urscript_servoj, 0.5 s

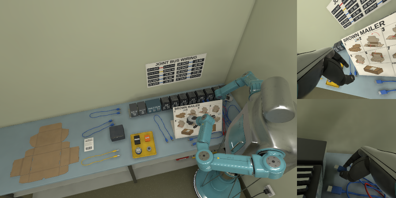R joints -14 64 -35 79 51 -81 -154, 67 -596 47, -2 -41 -91, -100 7 0, 3, tips 15 33 124, 16 59 125, 7 45 63. L joints 73 5 -96 100 36 -72 73, 385 -109 273, 0 0 -100, -85 52 0, 17, tips 15 -25 124, 15 -69 125, 7 -43 74. Torso joints 532. Base. Camera 475 659 1492, 18 -60 -78, -97 -23 -5
servoj([-0.2470, 1.1090, -0.6071, 1.3740, 0.8854, -1.4121, -2.6937]) # right
rq_move(246) # right
set_thumb([0.015, 0.033, 0.124]) # right
set_index([0.016, 0.059, 0.125]) # right
set_middle([0.007, 0.045, 0.063]) # right
servoj([1.2789, 0.0833, -1.6832, 1.7537, 0.6299, -1.2601, 1.2780]) # left
rq_move(211) # left
set_thumb([0.015, -0.025, 0.124]) # left
set_index([0.015, -0.069, 0.125]) # left
set_middle([0.007, -0.043, 0.074]) # left
set_torso([0.532])
set_base([0.000, 0.000, 0.0000])

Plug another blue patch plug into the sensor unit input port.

servoj([-0.2500, 1.1793, -0.5806, 1.4944, 0.9433, -1.4833, -2.6583]) # right
rq_move(255) # right
set_thumb([0.018, 0.051, 0.118]) # right
set_index([0.019, 0.041, 0.119]) # right
servoj([1.2789, 0.0834, -1.6831, 1.7529, 0.6304, -1.2593, 1.2774]) # left
rq_move(212) # left
set_thumb([0.015, -0.024, 0.124]) # left
set_middle([0.006, -0.044, 0.074]) # left
set_base([0.000, 0.000, 0.0001])
